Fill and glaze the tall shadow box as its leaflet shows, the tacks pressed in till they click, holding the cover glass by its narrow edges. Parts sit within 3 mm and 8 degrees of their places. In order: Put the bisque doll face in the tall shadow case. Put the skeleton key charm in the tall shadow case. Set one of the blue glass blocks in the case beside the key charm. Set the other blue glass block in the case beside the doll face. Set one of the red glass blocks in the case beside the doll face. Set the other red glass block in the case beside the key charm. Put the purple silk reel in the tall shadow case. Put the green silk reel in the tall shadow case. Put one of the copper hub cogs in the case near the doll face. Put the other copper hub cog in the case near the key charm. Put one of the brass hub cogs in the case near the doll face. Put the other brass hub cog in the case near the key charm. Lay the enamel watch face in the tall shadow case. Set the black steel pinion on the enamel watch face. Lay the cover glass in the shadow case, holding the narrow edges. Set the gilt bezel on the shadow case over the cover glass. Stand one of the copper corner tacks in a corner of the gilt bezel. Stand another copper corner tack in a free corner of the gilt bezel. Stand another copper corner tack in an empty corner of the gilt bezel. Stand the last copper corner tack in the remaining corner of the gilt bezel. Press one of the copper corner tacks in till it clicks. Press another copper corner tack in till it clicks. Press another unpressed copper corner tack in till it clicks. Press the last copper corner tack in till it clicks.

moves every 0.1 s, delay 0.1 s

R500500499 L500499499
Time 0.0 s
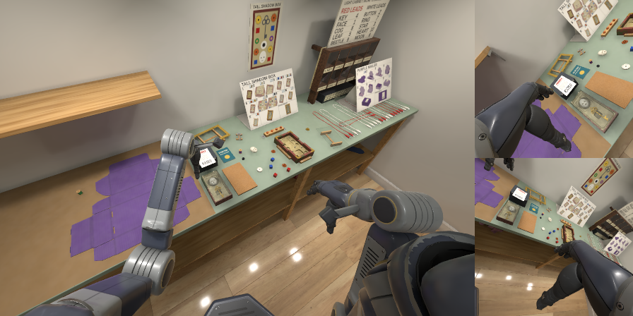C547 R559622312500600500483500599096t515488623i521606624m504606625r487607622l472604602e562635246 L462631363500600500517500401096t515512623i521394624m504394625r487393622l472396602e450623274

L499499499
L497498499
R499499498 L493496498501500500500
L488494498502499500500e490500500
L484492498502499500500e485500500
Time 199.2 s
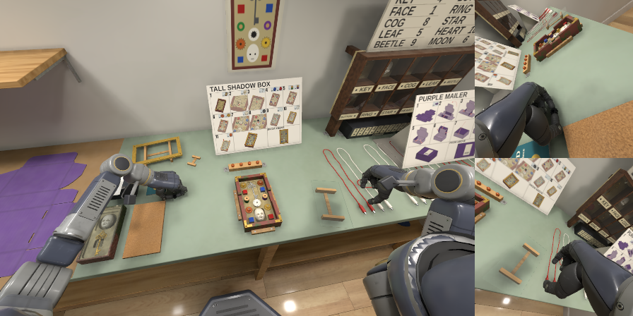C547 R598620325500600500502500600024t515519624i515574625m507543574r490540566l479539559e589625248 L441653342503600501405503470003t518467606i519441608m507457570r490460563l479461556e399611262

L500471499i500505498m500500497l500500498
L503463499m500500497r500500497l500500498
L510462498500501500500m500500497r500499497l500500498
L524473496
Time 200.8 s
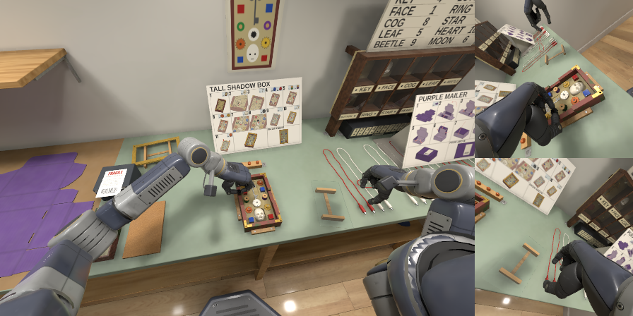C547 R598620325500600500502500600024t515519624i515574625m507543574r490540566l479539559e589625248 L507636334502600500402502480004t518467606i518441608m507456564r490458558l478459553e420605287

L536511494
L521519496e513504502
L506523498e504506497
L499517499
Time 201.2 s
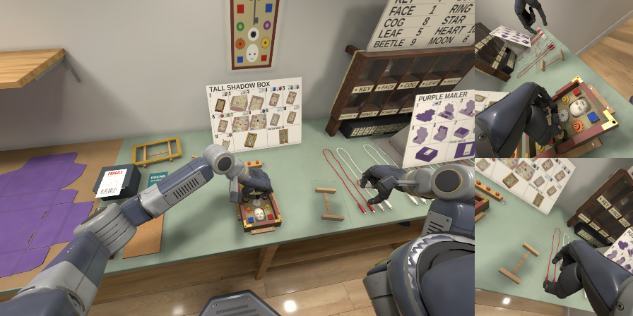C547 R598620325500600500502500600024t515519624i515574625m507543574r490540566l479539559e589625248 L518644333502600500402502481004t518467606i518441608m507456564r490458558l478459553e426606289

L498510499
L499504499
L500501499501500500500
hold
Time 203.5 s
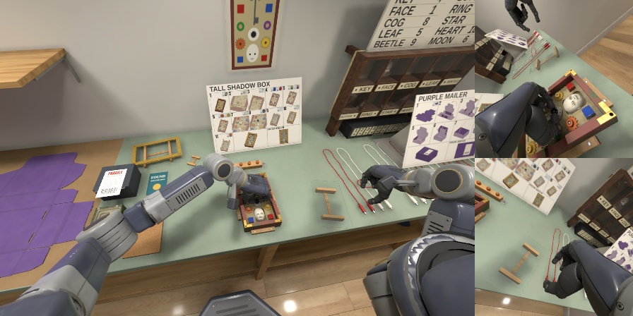C547 R598620325500600500502500600024t515519624i515574625m507543574r490540566l479539559e589625248 L518650333505600501401505486004t518467606i518440609m507456564r490458557l478459552e427609287

Lt500504501i500497499
hold
Lt500503500
hold
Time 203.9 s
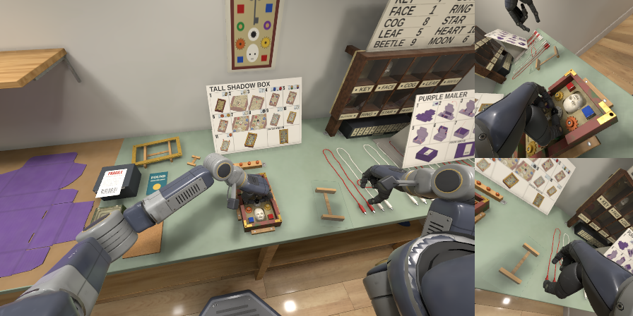C547 R598620325500600500502500600024t515519624i515574625m507543574r490540566l479539559e589625248 L518650333505600501401505486010t518471607i518437608m507456564r490458557l478459552e427609287

Lt499501499
hold
hold
Rt500483500i506486500m499496506r500497507l502495502
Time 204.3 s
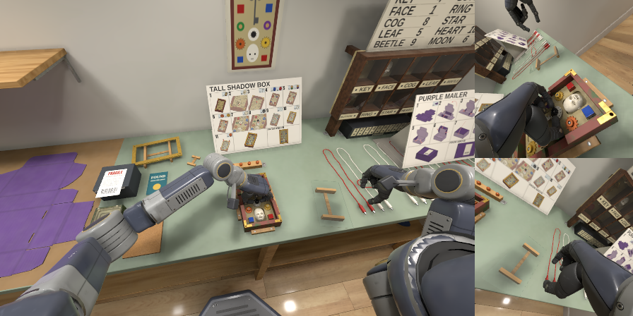C547 R598620325500600500502500600024t515519624i515574625m507543574r490540566l479539559e589625248 L518650333505600501401505486011t518472606i518437608m507456564r490458557l478459552e427609287

Rt500470499i506476493m499502511r499502512
Rt500468498i504476493m499506514r498504514l502496502
Rt500477496i500477489m499508515r498506515l501499501
Ri498481488m499510514r499508514
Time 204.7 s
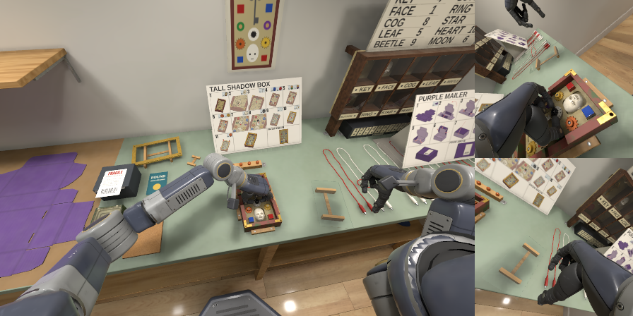C547 R598620325500600500502500600045t515486622i521544616m505548591r489543584l481534562e589625248 L518650333505600501401505486011t517472606i518437608m507456564r490458557l478459552e427609287

Ri498486489m499512514r500510514
Ri499492491m500514513r500512513
Ri500496493m500516512r500514512 Lt500500501
Ri500497493m500518510r500516511
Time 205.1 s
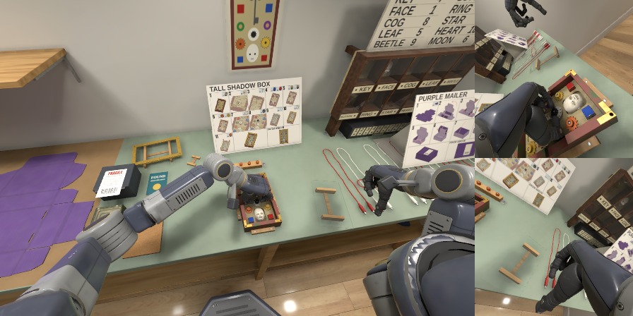C547 R598620325500600500502500600049t515483621i519533605m505562606r489555599l481534562e589625248 L518650333505600501401505486011t517472606i518437608m507456564r490458557l478459552e427609287

Ri500498493m500519508r499518509
Ri500499493m500521506r499519507 Lt500499500
Ri500499493m500519505r499517506
Ri499499493m500514504r500512505
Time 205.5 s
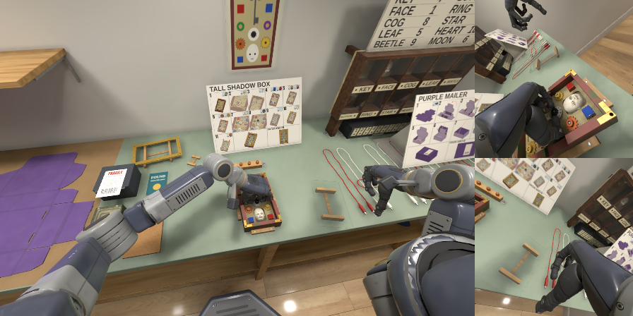C547 R598620325500600500502500600062t515483621i519530595m505590616r488580610l481534562e589625248 L518650333505600501401505486010t518471607i518437608m507456564r490458557l478459552e427609287

Ri500500493m500510504r500509504 L499498499
R498500499499497500500i500500493m500508504r500507504 L499490499
R497502500499493501500i500501493m500508503r500507504 L499480499
R497504501499489502500i500501493m499508503r500507503 L496472498500499500500t500499500i500499500m500501504r500500502l500500502
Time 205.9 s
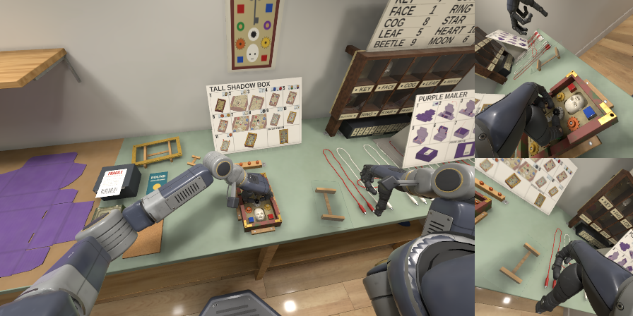C547 R597621325499600499495501600068t515483621i519530586m505600621r488590616l481534562e590625248 L517644333505600501401505486010t518471607i518437608m507456564r490458557l478459552e426607288

R496504501499486502500i500501493m499508502r500507503 L491469497500496500500m500500506r500500504l500500503
R495505501498484502500i500502493m500508502r500508502 L479475494500491500500m500500506r500501504l500501503e481496495
R494506501498483503500i500502493m500508501r500508502 L467484492500486500500m500500506r500500504l500501502
R493506501498483503500i501503494m500508501r500508501 L460490490499483500500r500500502l500500502
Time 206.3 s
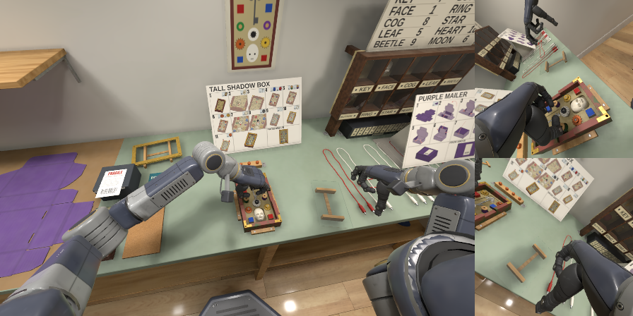C547 R595623326496600496473503596073t515483621i519532578m504610623r488598618l481534562e592623250 L509635331505600502404505473009t518470607i518436608m507456571r490458562l478460556e418607285

R494506501498483503500i501503494m500508500r499508501 L459493489499482501500r500500502l501500502
R495506502498482503500m500506500r499508501 L459493490499482501500m500500501r500500502
R495507502498482503500r499508500 L459492491499482501500l501500502e478508473
R494507502498483502500r500508499 L459493490499482501500e480507473
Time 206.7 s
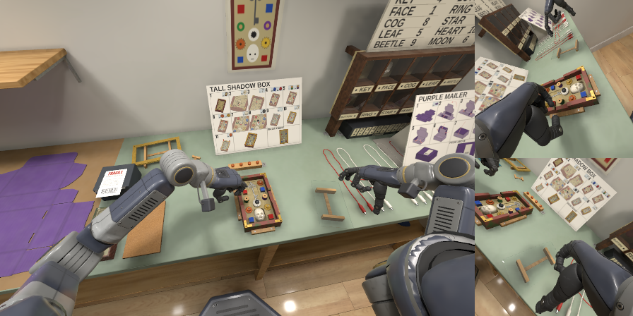C547 R593626327493599491448504585079t515483621i520535572m504618623r487609619l481534562e596620253 L491631327504600502415504447009t518470607i518436608m507456574r490458564l479460558e408612272

R494506502498483502500r500508499 L459493490499483501500r500501501l500500501e484508471
R494506502498483503500 L459492490499483501500l500501501e487507471
R495506501498483503500 L459493490499482501500e489507471
R495506501498483503500e510491510 L459493490499482501500r500501501e491506472
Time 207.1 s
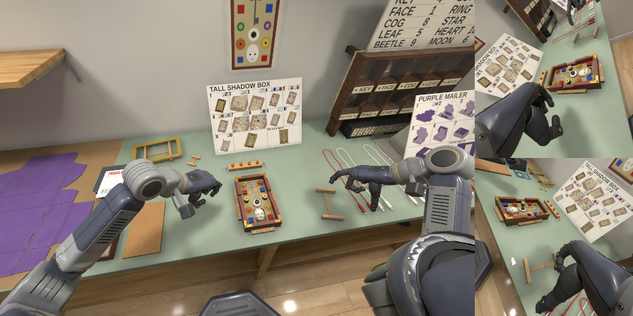C547 R591630328492599485425504566079t515483621i520535572m504618623r487617618l481534562e600617257 L470628322503600502436503423009t518470607i518436608m507456574r490459565l478461559e402615258

R494506502498482503500e513487509 L459493490499482501500e492505473
R494507502498482503500e514485509 L458493491499482501500
R494507502498483502500e514484509 L458493491499482501500
R494506502498483502500e513483510 L459492490499482501500
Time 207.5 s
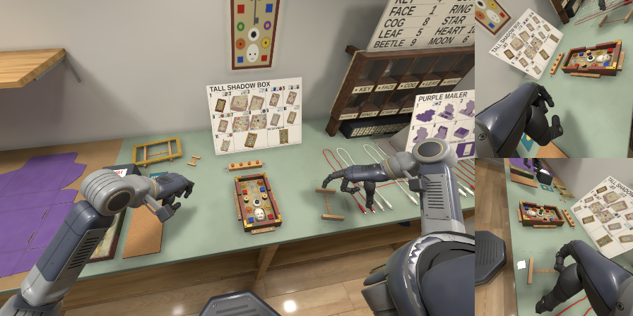C547 R588633329494598479409503542079t515483621i520535572m504618623r487617618l481534562e606611261 L452625318502600501460502408009t518470607i518436608m507456574r490460566l478461559e399618246

R494506502498483503500e512482513 L459492490499483501500
R495507502498483503500e510482514 L459493490499483501500
R494507502498483503500e509483516 L460493490499482501500
R494506501498482503500e507483518 L462493491499483501500
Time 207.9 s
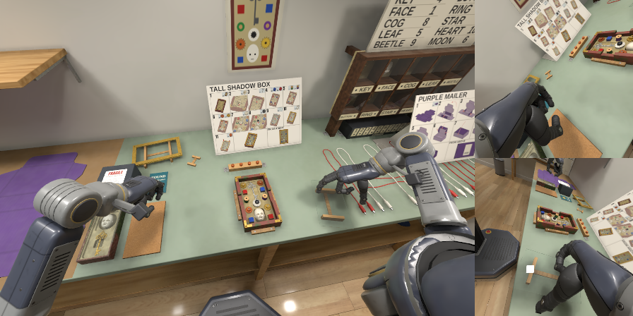C547 R586636331495596474401500516079t515483621i520535572m504618623r487617618l481534562e610603268 L434621314501600500486500401009t518470607i518436608m507456574r490460566l478461559e399618236

R495506501498483503500e505483518 L466494492500485501500
R495507501499487502500e503487515 L473495494500488500500
R497508501499491501500e501492511 L481497495499492500500
R498507500500495501500e501495507 L490498497
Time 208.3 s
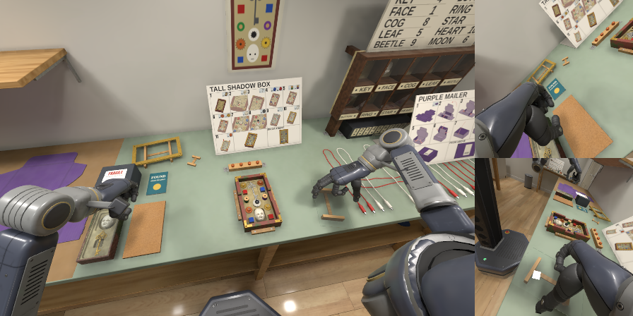C547 R584640331498596471400497498079t515483621i520535572m504618623r487617618l481534562e612597274 L423620312500600500502500400009t518470607i518436608m507456574r490460566l478461559e398618232

R499505499e502496502 L496499498500499501500
R500504499e502496500
R500502499e502495501
hold
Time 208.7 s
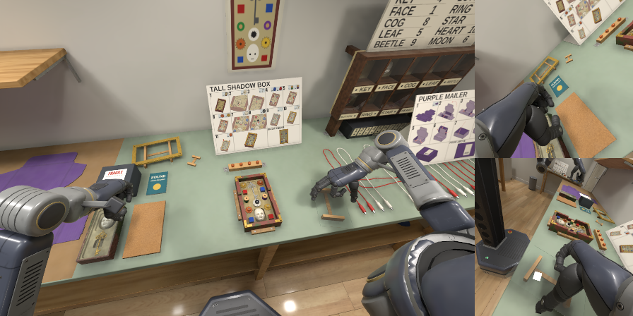C547 R584642331497596472400496497079t515483621i520535572m504618623r487617618l481534562e613595274 L423620311500600500502500400009t518470607i518436608m507456574r490460566l478461559e398618231

hold
hold
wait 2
R501503499
R502506499
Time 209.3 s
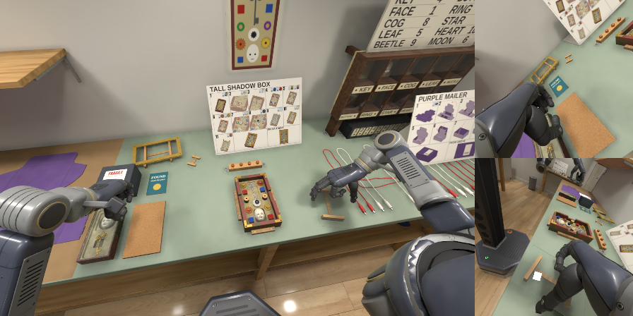C547 R585642331497596472400497498079t515483621i520535572m504618623r487617618l481534562e613595274 L423620311500600500502500400009t518470607i518436608m507456574r490460566l478461559e398618231

R503509500
R503511500
R502510499
R500508499500500499500
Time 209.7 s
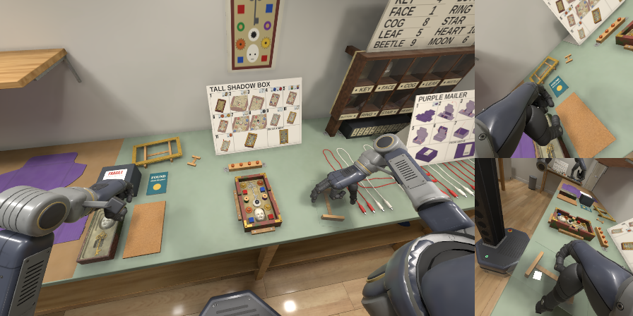C547 R586646331497596472400496498079t515483621i520535572m504618623r487617618l481534562e612597275 L423620311500600500502500400009t518470607i518436608m507456574r490460566l478461559e398618231

R500505500
R500503500
hold
hold
